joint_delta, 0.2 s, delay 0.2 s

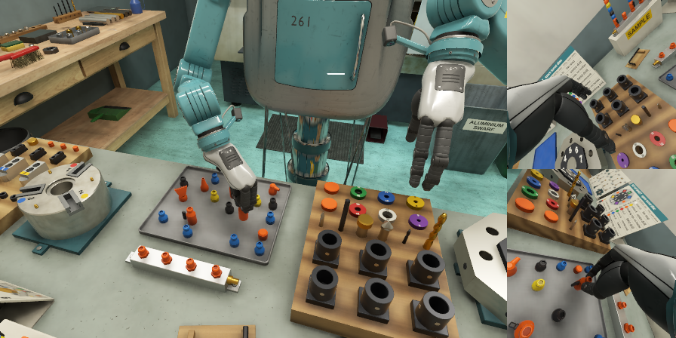R joints 19 18 -28 104 37 -73 -20, 429 -95 75, 0 0 -100, 60 80 0, 0, tips 15 36 124, 16 59 125, 6 44 71. L joints 39 40 -37 134 31 -105 53, 417 193 248, 0 0 -100, -100 0 0, 96, tips 15 12 123, 21 -106 124, 4 -106 125. Torso joints 431. Base. Camera 844 64 533, -74 -23 -63, -28 96 -2

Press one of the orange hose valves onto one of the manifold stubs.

R681450500260578507396499t502514495i501486495m500500496 B500500500
